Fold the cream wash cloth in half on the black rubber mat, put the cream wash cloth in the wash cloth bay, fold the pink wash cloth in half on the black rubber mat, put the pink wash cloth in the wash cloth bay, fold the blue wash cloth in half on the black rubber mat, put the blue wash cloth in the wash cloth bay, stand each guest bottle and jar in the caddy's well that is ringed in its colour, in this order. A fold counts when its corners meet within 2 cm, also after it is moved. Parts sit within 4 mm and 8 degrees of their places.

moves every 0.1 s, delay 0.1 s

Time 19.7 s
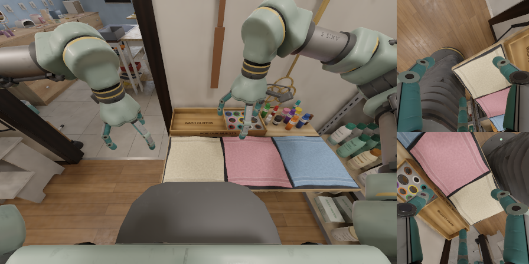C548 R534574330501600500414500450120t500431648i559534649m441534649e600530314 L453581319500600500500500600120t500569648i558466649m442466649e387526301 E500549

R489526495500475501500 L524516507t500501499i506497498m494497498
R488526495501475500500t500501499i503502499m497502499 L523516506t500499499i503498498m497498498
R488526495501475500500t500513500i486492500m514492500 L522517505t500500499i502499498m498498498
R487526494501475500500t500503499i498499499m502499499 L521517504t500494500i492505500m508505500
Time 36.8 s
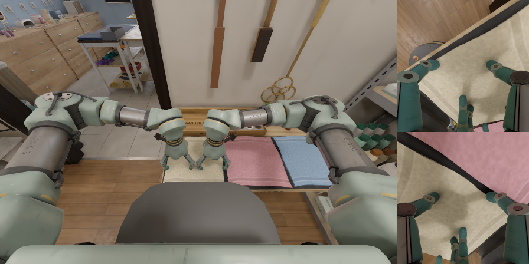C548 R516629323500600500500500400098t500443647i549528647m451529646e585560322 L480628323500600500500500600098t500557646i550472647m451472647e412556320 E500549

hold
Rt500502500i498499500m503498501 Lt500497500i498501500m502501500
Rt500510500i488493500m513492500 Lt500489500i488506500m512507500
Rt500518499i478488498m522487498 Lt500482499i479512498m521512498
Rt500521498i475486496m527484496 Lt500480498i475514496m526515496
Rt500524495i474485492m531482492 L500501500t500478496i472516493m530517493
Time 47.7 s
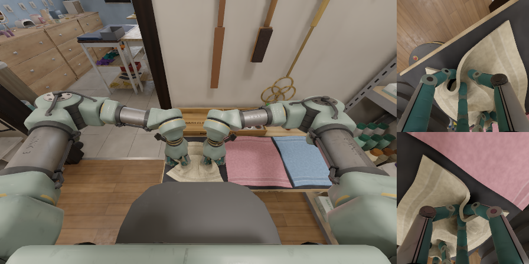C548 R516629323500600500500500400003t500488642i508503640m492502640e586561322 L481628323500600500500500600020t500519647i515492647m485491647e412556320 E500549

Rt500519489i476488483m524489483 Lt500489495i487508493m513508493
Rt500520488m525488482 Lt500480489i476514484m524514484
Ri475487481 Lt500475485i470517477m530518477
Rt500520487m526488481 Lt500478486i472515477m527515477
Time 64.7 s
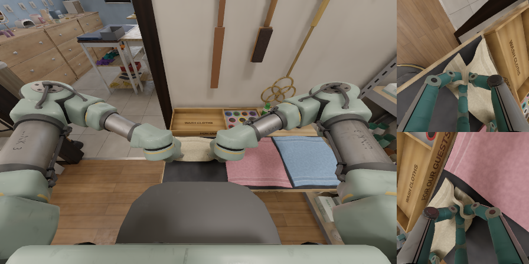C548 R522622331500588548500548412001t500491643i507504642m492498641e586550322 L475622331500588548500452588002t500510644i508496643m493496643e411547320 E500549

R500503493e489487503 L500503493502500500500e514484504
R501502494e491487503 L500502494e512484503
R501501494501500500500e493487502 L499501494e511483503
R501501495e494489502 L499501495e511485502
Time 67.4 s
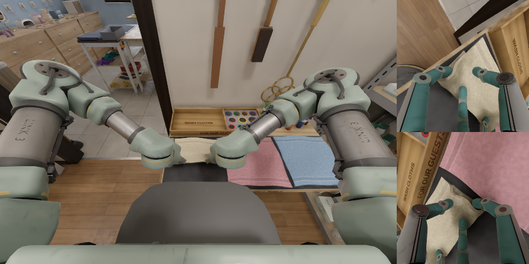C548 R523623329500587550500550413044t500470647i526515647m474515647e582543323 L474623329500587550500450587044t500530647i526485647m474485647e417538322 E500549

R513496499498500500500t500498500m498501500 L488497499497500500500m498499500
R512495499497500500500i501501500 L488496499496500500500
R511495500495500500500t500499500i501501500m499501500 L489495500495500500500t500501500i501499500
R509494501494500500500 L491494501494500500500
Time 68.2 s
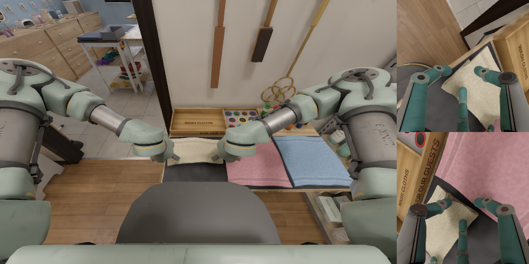C548 R530621329500592539500539408049t500468647i528516647m472516647e593541319 L468621329499592539500461592049t500533647i528483647m472484647e406535317 E500549

R502489503491500500500e509490495 L498490502491500499500
R501489503491500500500e505490496 L500489502491500500500
R501489503491500500500 L500488502491500500500
R500488503491500500500 L501488502492500500500
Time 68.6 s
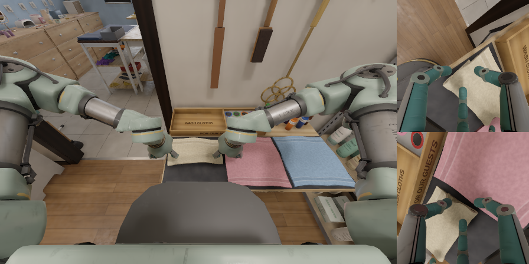C548 R530618330500595530501530405049t500468647i528516647m472516647e595538317 L467618330500595530500470595049t500533647i528483647m472484647e404533315 E500549

R499488502492500500500 L501489502492500500500
R498488502492500500500 L502489502492500500500
R498489502493500500500 L502489502492500500500
R497490502493500500500 L503489502493500500500
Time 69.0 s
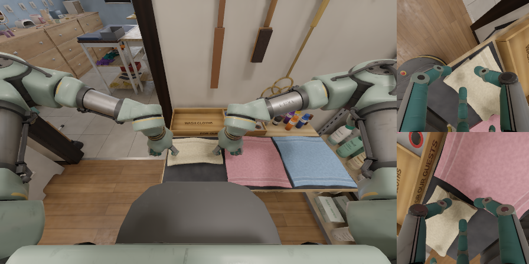C548 R530615331500598521501521402049t500468647i528516647m472516647e596536317 L467615331500598521500479598049t500533647i528483647m472484647e403531314 E500549

R497490502494500500500 L503490502494500499500
R497491501495500500500 L503491502495500500500
R497493501496500500500 L502493501496500500500e503495500
R498495500 Le503494500
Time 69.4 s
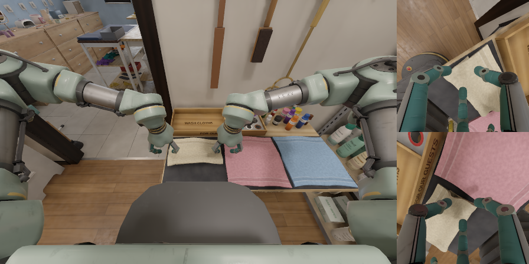C548 R529613332500599515501515401049t500468647i528516647m472516647e595534317 L468613331500599515500485599049t500533647i528483647m472484647e403529314 E500549

hold
hold
hold
hold
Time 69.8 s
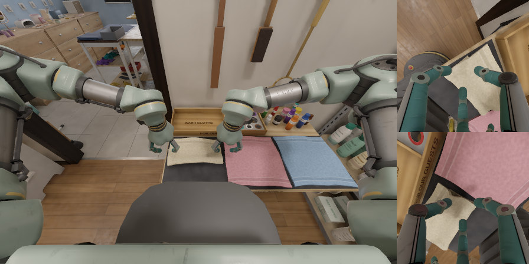C548 R528612332500599514501514401049t500468647i528516647m472516647e595534317 L468612331500599514500486599049t500533647i528483647m472484647e404528314 E500549

R497501501t500499500i501500500m499500500 L503500501t500501500i501500500m499499500
R494503503t500498500i501501500m499501500 L506502503m498499500
R490505506 L509504506501500500500
R488506508501500500500t500498500i502501500m498501500 L511506508t500502500i502499500
R486507510 L512507509
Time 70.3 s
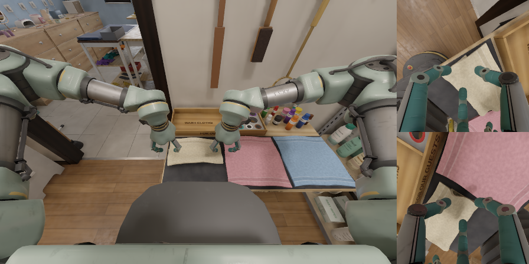C548 R526613334500599514501514401052t500466647i529517647m471517647e593535318 L471613333500599514500486599052t500534647i529483647m470483647e406529315 E500549

R485508510502500500500t500498500m498501500 L513508510502500500500t500502500m499499500
R484509511 L514509510i501499499
R484509511502500500500i501501500 L514510510502500500500t500501500i501499499m498499500
R484510511 L514510510t500501500
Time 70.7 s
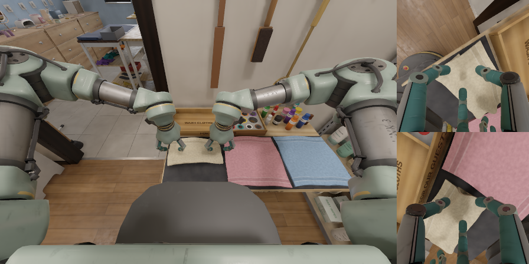C548 R521616337500599516501516401055t500464647i531518647m469518647e588537320 L475616337500599516500484599055t500536647i531482647m469482647e411531318 E500549

R485510510t500499500i501501500m499501500 L513510509t500501500i501499500
R488510508 L511511508501500500500
R490510506501500500500 L509510507
R493510505 L507510505i501500500
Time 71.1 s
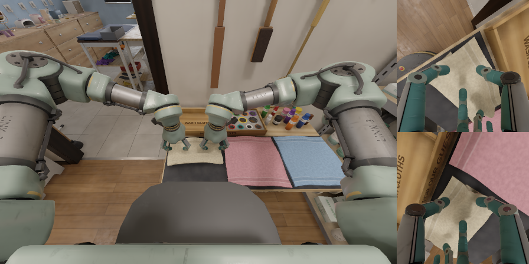C548 R517620340500599516501516401057t500463647i532518647m468519647e583540322 L479620340500599517500483599057t500537647i531481646m468482647e415534320 E500549

R495510504 L505510503
R497510503 L503510502
R498509502 L502509502
R499508501 L502508501
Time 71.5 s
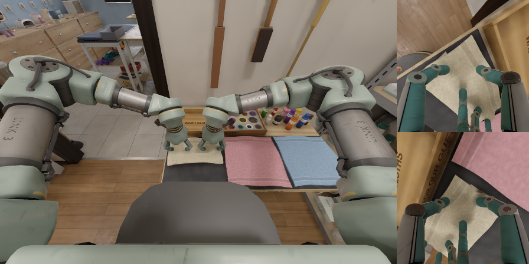C548 R516623342501599517501517401058t500463647i532518647m468519647e581542323 L480623341500599517500483599058t500537647i532481646m468482647e417536321 E500549

R499507500 L502507501
R499507500 L501506500
R499506500 L501505500
R500505500 L500504500
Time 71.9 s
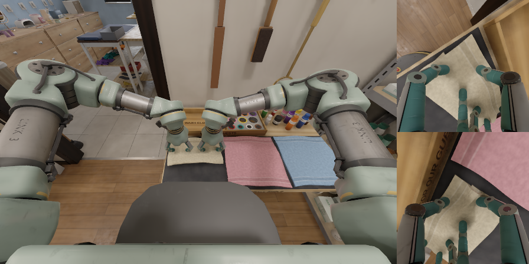C548 R515626342501599517501517401058t500463647i532519647m468519647e581544323 L480626341500599517500483599058t500537647i532481646m468482647e417538322 E500549

R500503499 L500504499
R500502499
hold
hold
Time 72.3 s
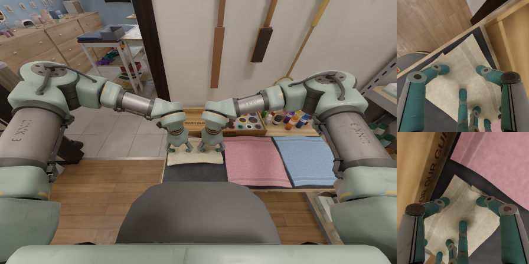C548 R515627342500599517501517401058t500463647i532518646m468518646e580545324 L480627342500599517500483599058t500537647i532482646m468482647e417539322 E500549

Ri500500499m499500500
hold
Lm499499500
L500500499
R500501498 L500500498i499500501
Ri499500501 L500500496
R500500496 L500500495
R500500495 L500500493
R500500494m498501501 L500500492
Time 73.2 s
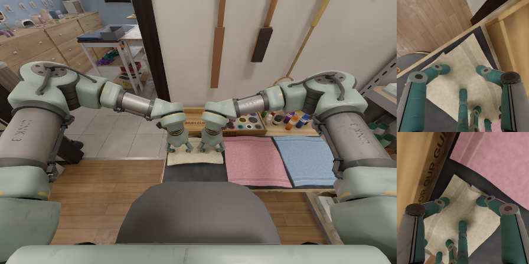C548 R515627342500599517501517401057t500463647i533517646m469517646e580545324 L480627341500599517500483599057t500537647i532483647m468483646e417539322 E500549

R500501493 L500500490i500498500
R500500493i499503500 L500500490i500497500m499498501
R500500492m498503501 L500500489i500496500m499497501
R501500492i499504501m498504501 L500500489
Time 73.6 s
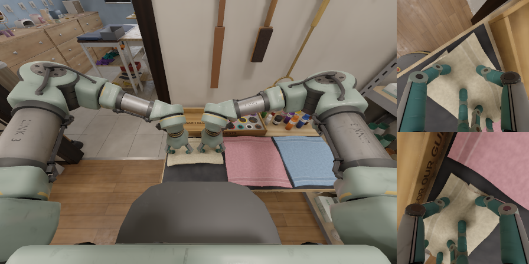C548 R515627340500598517501517402056t500463647i531516646m468516646e580545323 L480627338500598517500483598056t500537647i531484647m468483647e417539322 E500549

R501500492i500504501 L500500489500500500500i501495500
R501500492i501504501m498505501 L500500489
R500501492i501505501m499505501 L499500490
R500501492 L499500490i502496501m500496501
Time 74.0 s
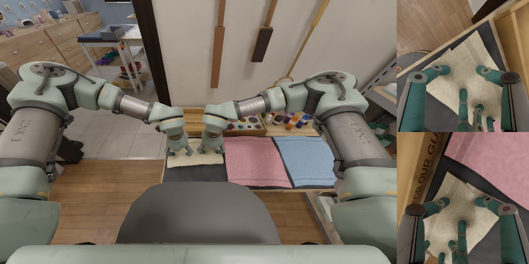C548 R515627339500598517501517402056t500463647i531517646m468517647e581545323 L481627336500598518500482598057t500537647i531482646m468483647e417539321 E500549

R500501493i502506501m499506501 L499500491
R501500493 L500500492
Rm499506501 L500500493m500496500
Ri502506501
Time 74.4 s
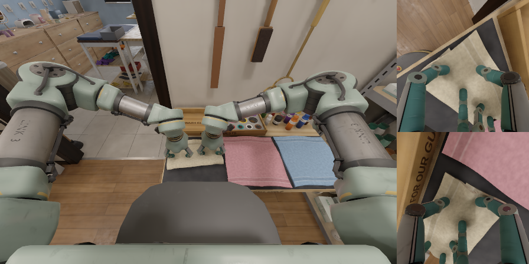C548 R515627338500598518501518402057t500463647i531518647m468518647e581545323 L480627334500598518500482598057t500537647i532481647m468482647e417539321 E500549

R501501496i503506501m499506501
Li502496500m499496500
Rm499506500
hold
Ri503505500
R501501497500500500500i504505500 Lt500501500i503497501m499496500
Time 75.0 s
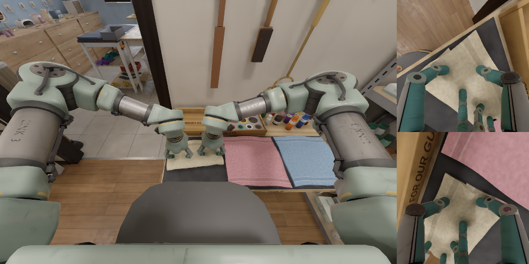C548 R515627337500598518500518402059t500463647i532520646m468519647e581545323 L480627334500598518500482598059t500537647i532481646m468481646e417539321 E500549

R501500497 L500499498
R501498497t500498500i505505501m498505501 L500497498t500502500i504497501m498496500
R501496497i505504501 L500496498t500501500
R501494497t500498500i506504501m497505500 L499494498t500502500i505496501m497497501
R500493498i506503501m497504500 L499493499
R500493499t500498499i506503500m495504499 L500492500t500503500i505497500m496498500
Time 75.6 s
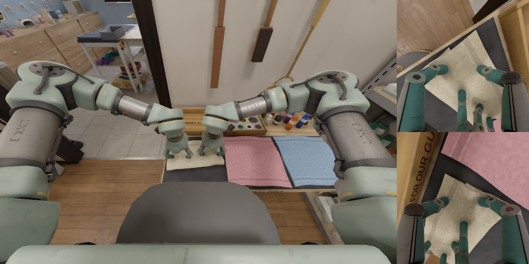C548 R515626337500598518500518402065t500461647i535523647m466523647e581544323 L480626333500599517500483599064t500539647i535478647m466478647e417538321 E500549

R500494501t500498500i504501500m497501500 L500493501t500502500i502500500m497500500
R500495502t500496500i502499500m498498500 L500494502t500503500
R500496504498500500500i499498500 L500496504498500500500m499501500
R500497506495500500500t500496500i500499500m498498500 L499498506495500500500t500504500i501500500m498500500
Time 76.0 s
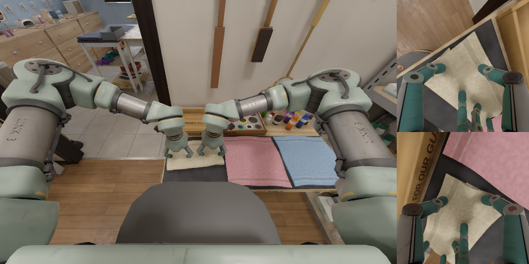C548 R515624338500598517501517402072t500458647i540524647m463524647e581543323 L480624334500599517500483599070t500542647i538477647m463478647e416537321 E500549

R499499509491500500500 L499499510491500500500
R499500512487500500500t500496500i501500500m497501500 L498500513488500500500t500504500i503499500m497499500
R498501513485500500500 L498501515485500500500
R498501513484500500500i502501500 L498501515484500500500t500503500m497499500
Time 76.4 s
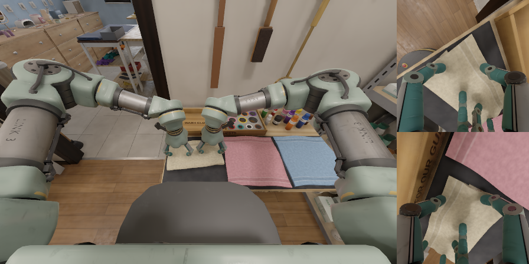C548 R515624341500600508501508400075t500454647i539523647m461523647e580544324 L480624337500600508500492600075t500546647i539477647m461477647e416538321 E500549

R498501511486500500500 L498501513486500499500
R498501508489500501500m499501500 L499501509489500499500t500501500
R499501504 L499502505
R500502501 L500502502
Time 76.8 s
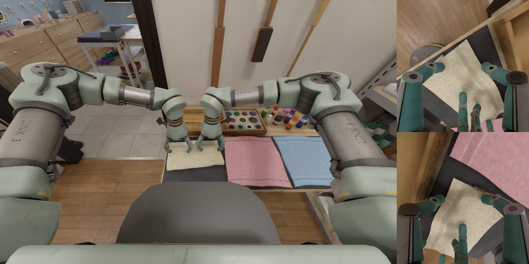C548 R514625344500600492501492400078t500453647i541524647m459523647e577546324 L479625341500600493500507600078t500548647i541477647m459477647e418540322 E500549

R501502500 L500502500
R501503499 L500503499
R500504499 L499504499
R500504499 L499504499
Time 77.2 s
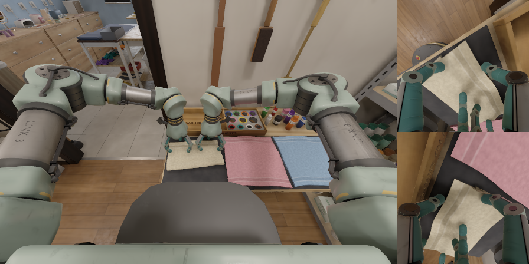C548 R514626344500600491501491400078t500453647i541524647m459524647e577547324 L479626341500600491500509600078t500548647i541477647m459477647e418541322 E500549

R500504499 L500504499
R500503499 L500503499
R500503499 L500503499
L500502499i501500499
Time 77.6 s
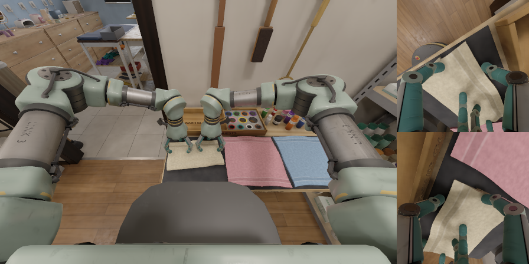C548 R514628344500600491500491400078t500453647i541524647m459524647e577548324 L479627341500600491500509600078t500548647i541477647m459477647e418542322 E500549

Ri500500499
R500501499
Rt500499500
hold
Rm499499500
Lm500499500
